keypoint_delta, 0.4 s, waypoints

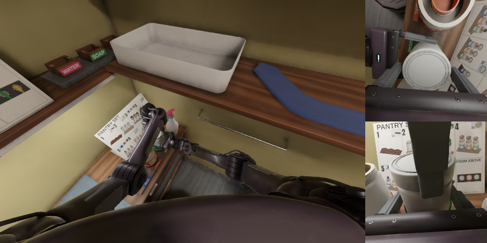R -174 733 414, -88 24 40, 42 0 91, 87. L -174 669 415, 0 100 0, -96 0 29, 101. Base. Head -7 53. Camera 1649, 0 80 60, 100 0 0

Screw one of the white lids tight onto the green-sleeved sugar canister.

R500500500504499509496499491 L499500500546500485454500513 B500500500
